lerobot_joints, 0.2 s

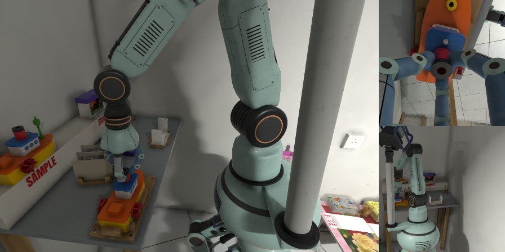R joints -19 5 127 -5 39 -139, 321 117 122, 0 0 -100, -95 31 0, 21, tips 0 -18 146, 16 9 145, -16 9 146. Torso joints 221. Base. Camera 111 515 495, 8 -88 -46, -99 -11 5
{"j1.pos": -19.3, "j2.pos": 4.6, "j3.pos": 127.1, "j4.pos": -5.1, "j5.pos": 38.8, "j6.pos": -138.9, "grip.pos": 15, "thumb_x.pos": 0.0, "thumb_y.pos": -18.4, "thumb_z.pos": 145.5, "index_x.pos": 15.9, "index_y.pos": 8.8, "index_z.pos": 145.4, "middle_x.pos": -15.9, "middle_y.pos": 9.5, "middle_z.pos": 145.6, "t1.pos": 220.8, "forward.pos": 0.0, "left.pos": 0.0, "turn_left.pos": 0.0}

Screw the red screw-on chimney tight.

{"j1.pos": -19.2, "j2.pos": 4.3, "j3.pos": 127.2, "j4.pos": -4.6, "j5.pos": 38.5, "j6.pos": -111.8, "grip.pos": 4, "thumb_x.pos": 0.0, "thumb_y.pos": -11.6, "thumb_z.pos": 142.7, "index_x.pos": 5.9, "index_y.pos": 4.2, "index_z.pos": 140.9, "middle_x.pos": -5.4, "middle_y.pos": 3.0, "middle_z.pos": 140.6, "t1.pos": 220.8, "forward.pos": 0.0, "left.pos": 0.0, "turn_left.pos": 0.0}
